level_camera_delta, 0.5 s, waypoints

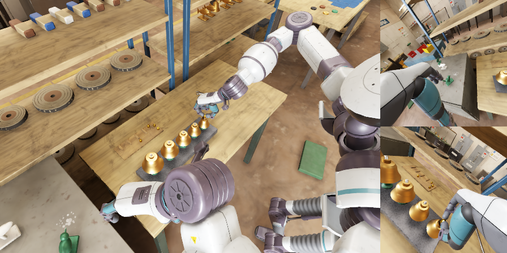R 98 876 795, 0 100 -1, -89 0 46, 0, tips 24 43 133, 27 70 136, 9 56 79. L -90 555 188, 0 100 1, 99 0 -10, 119, tips 21 14 152, 30 -130 154, 6 -130 154. Base. Camera 992, 2 77 64, 100 -3 0

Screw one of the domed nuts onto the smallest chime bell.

R504502496501620499500t501508497i502490494m500499500 L499501500500500500500 B500500500
